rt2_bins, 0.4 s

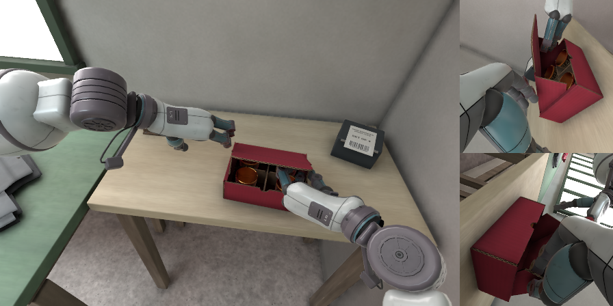R 649 -205 108, 94 18 -29, -19 98 0, 5, tips 20 41 152, 30 59 154, 6 74 153. L 635 38 128, 53 1 -85, -37 90 -22, 88, tips 21 -4 153, 30 -112 155, 6 -112 154. Base. Camera 251 -167 522, 67 24 -70, 37 -93 3

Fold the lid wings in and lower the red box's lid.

0 128 128 128 128 128 128 255 128 128 128 128 128 128 128 128 128 171 119 130 139 179 152 66 128 128 128 128 128 128 128 128 128 128 128 128
